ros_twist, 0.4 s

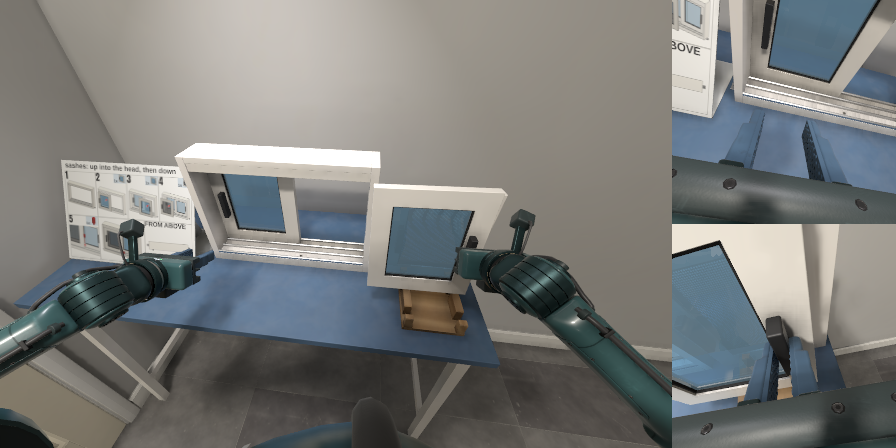R 528 -225 199, 84 -3 -54, -2 -100 2, 13. L 469 353 184, 88 -1 -47, -1 -100 1, 40. Base. Head 7 38. Camera 116 10 575, 78 9 -61, 12 -99 0

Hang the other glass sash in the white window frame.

right_twist: {linear: {x: -0.021, y: 0.227, z: 0.003}, angular: {x: 0.00, y: 0.23, z: 0.00}}
right_gripper: {position: 0.000}
left_twist: {linear: {x: 0.000, y: 0.000, z: 0.000}, angular: {x: 0.00, y: 0.00, z: 0.00}}
left_gripper: {position: 0.040}
cmd_vel: {linear: {x: 0.000, y: 0.000}, angular: {z: 0.000}}
head: {pan: 0.00, tilt: 0.00}
